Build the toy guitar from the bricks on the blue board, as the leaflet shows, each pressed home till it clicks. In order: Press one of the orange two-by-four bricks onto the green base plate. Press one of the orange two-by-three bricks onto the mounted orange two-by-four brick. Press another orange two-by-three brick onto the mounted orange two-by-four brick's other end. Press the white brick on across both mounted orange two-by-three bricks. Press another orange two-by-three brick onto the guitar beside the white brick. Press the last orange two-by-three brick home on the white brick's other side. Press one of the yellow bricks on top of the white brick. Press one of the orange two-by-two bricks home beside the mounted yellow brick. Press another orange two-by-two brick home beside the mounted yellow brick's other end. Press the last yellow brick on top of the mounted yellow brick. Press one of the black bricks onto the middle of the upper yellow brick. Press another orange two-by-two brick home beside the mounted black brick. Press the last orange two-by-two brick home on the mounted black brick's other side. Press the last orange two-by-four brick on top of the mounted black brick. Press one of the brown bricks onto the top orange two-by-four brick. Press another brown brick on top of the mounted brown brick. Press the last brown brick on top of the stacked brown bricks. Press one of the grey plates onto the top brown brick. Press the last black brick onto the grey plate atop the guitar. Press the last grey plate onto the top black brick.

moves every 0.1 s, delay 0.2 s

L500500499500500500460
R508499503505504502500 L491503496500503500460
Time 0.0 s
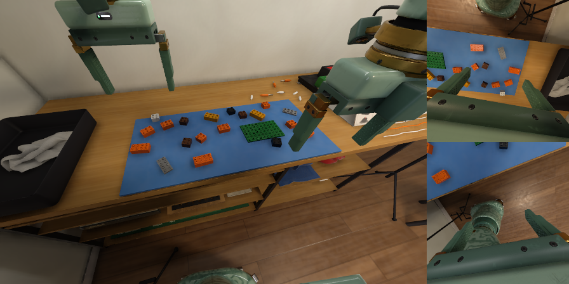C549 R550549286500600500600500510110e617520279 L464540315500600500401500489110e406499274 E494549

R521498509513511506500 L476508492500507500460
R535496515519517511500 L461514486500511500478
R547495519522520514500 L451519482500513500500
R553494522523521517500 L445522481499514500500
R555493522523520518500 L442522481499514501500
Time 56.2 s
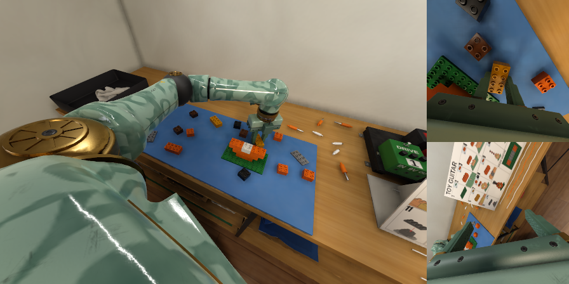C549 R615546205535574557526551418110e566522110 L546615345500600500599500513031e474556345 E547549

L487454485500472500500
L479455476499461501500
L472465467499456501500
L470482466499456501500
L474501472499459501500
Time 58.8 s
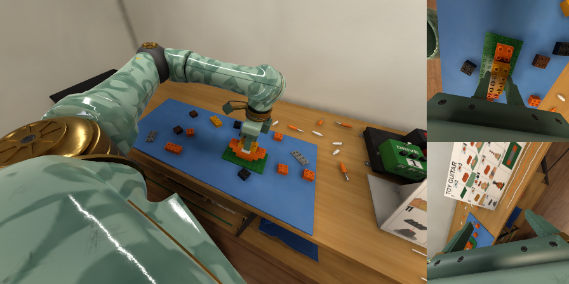C549 R615546205535574557526551418110e566522110 L531600327500600500545500589031e462540348 E547549

L499500499500500501520
hold
hold
L500500500
L499498501
L491488505
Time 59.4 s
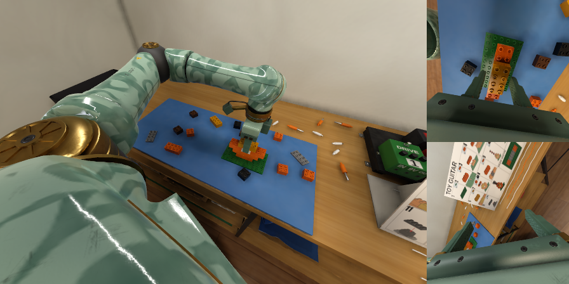C549 R615546205535574557526551418110e566522110 L531600327500600500545500590051e462540348 E547549

L480478511500500499500
L464481519500499499500
L452491526500497500500
L446502530500491500500
L445509530500484500500
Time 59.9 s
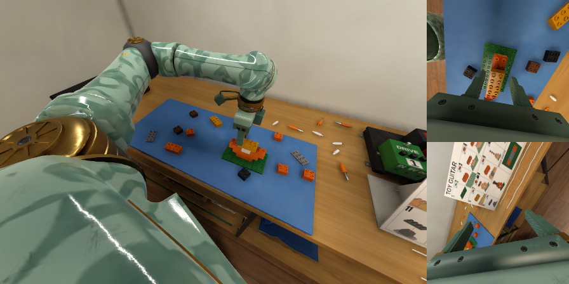C549 R615546205535574557526551418110e566522110 L523594331501600500544500590051e452537348 E547549

L445514530500479501500
L445517530500477501500
L446518530500477501500
L448518528500477501500
L456519523500478501500
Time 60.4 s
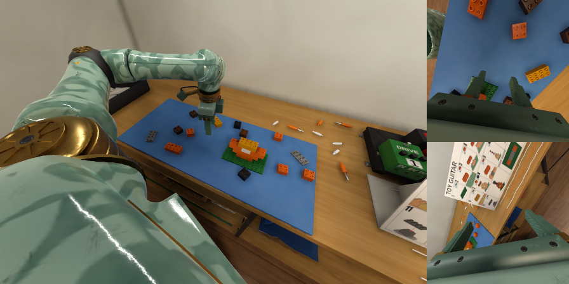C549 R615546205535574558526551418110e566522110 L495598347501600500517500599051e422540340 E547549

L468519517500481501500
L483513509501489501500
hold
L499500500
L500499500500500500500
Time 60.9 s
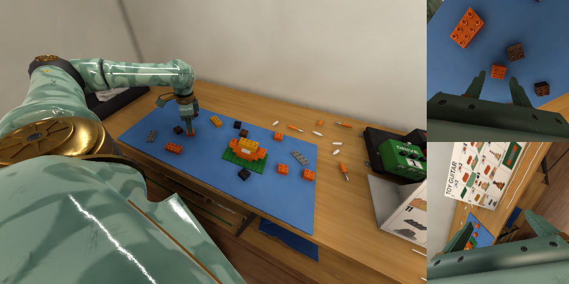C549 R615546205535574557526551418110e566522110 L475608358500600500483500598051e409542332 E547549

L500501500
L501511500
L501520500
L500519500
L500513500
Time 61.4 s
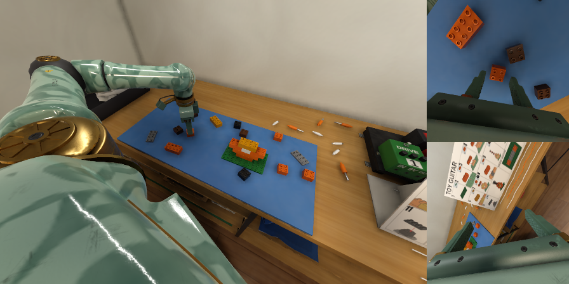C549 R615546205535574557526551418110e566522110 L475611358499600500482500598051e409542332 E547549

L500506499
hold
hold
hold
L500500500500500499460
L500500500500500499460
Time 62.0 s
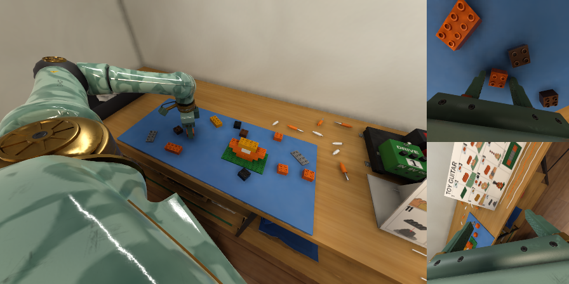C549 R615546205535574557526551418110e566522110 L475616358499600500482499598051e410543333 E547549

L499500500500500500460
L499499500500500500490
L504492498500501500490
L511479493500503500490
L524471486500508501500
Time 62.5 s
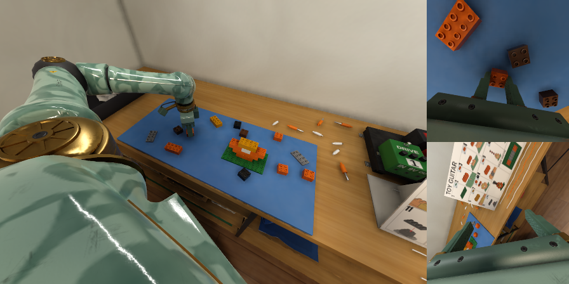C549 R615546205535574557526551418110e566522110 L475615358500600500482500598031e410543332 E547549

L538472478500514501500
L549475473500519500500
L553478470500521500500e545495524
L553479469500523500500e549491522
L552479470500523500500
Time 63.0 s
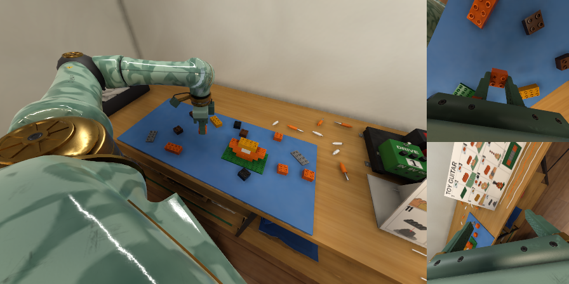C549 R615546205535574557526551418110e566522110 L493602348500600501505499600031e419542338 E547549

L548485472499521500500
L540495477499519500500
L527501484499514499500
L511502493500507499500
L501500498
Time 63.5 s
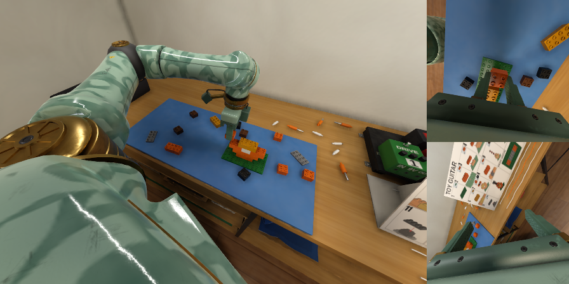C549 R615546205535574557526551418110e566522110 L517596334499600500542500591031e445539347 E547549

hold
hold
L503504498
L504507496
L504508496
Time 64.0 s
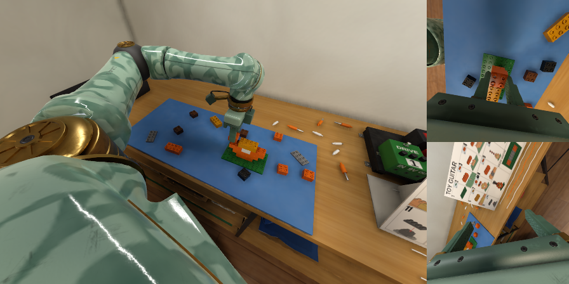C549 R615546205535574557526551418110e566522110 L519596333500600501545500589031e448539348 E547549

L502506498
L501504501
L501502502
L500506502
L499509500
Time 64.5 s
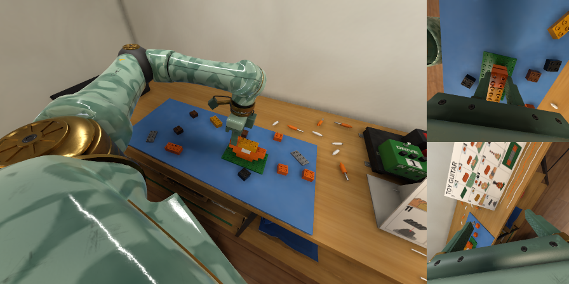C549 R615546205535574557526551418110e566522110 L521599332500600501545499589031e450541348 E547549

L499508500
hold
L499504500
L499502500
L499501500
hold
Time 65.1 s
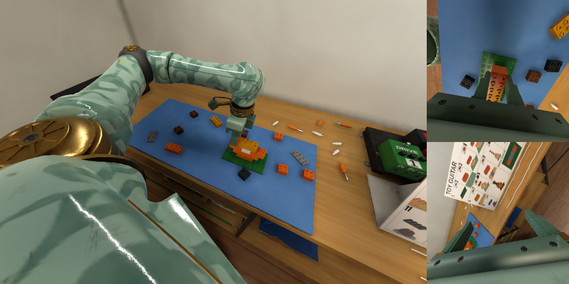C549 R615546205535574557526551418110e566522110 L521600332500600501545500589031e450541348 E547549

hold
L499501500500500500520
hold
hold
hold
L505494497
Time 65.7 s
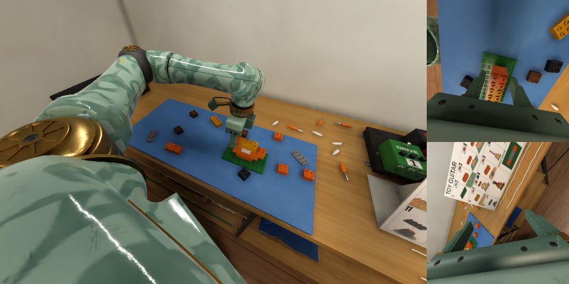C549 R615546205535574557526551418110e566522110 L520600332500600500545500590051e450541348 E547549

L514485493
L528481486
L543484479
L552492474500498500500
L554500473500496500500
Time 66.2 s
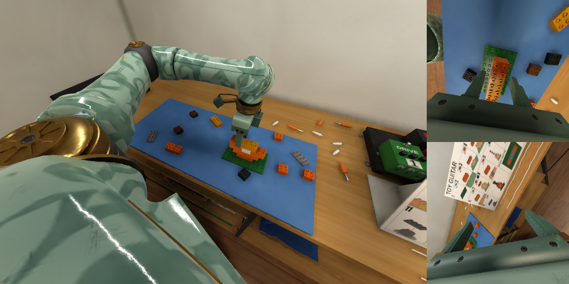C549 R615546205535574557526551418110e566522110 L526596329500600501545500590051e457539348 E547549

L552511474500494499500
L549523476500493499500
L540530480500493499500
L529532485500494499500
L517524491500495499500
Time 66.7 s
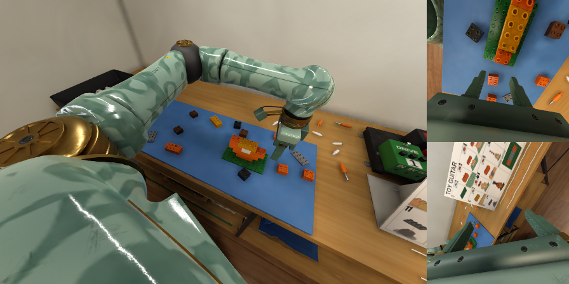C549 R615546205535574557526551418110e566522110 L553598316499600501538500593051e487538342 E547549

L507512496
hold
hold
hold
hold
